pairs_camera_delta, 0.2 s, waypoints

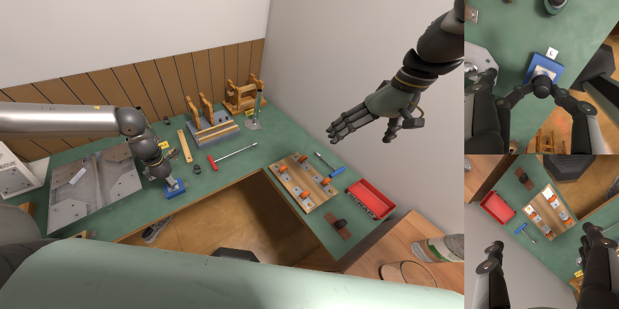R 364 -53 439, 0 61 79, -99 -9 7, 126, tips 0 -75 145, 23 74 147, 0 74 147, -23 74 147. L -262 111 644, 0 61 79, 76 51 -40, 21, tips 0 21 145, 23 -78 145, 0 -18 147, -23 -88 140. Base. Camera 659, 0 -61 -79

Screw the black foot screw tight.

R: position x=+0 y=+0 z=+0 index index_x=+0 index_y=+0 index_z=+0 middle middle_x=+0 middle_y=+0 middle_z=+0 ring ring_x=+0 ring_y=+0 ring_z=+0 | L: position x=+0 y=-1 z=+0 rotation rx=-0.1 ry=-0.3 rz=-0.4 grip=-13 thumb thumb_x=+0 thumb_y=+1 thumb_z=+0 index index_x=+0 index_y=-1 index_z=+0 middle middle_x=+0 middle_y=-1 middle_z=+0 ring ring_x=+0 ring_y=+0 ring_z=+0 | base forward=+0 left=+0 turn_left=+0.0
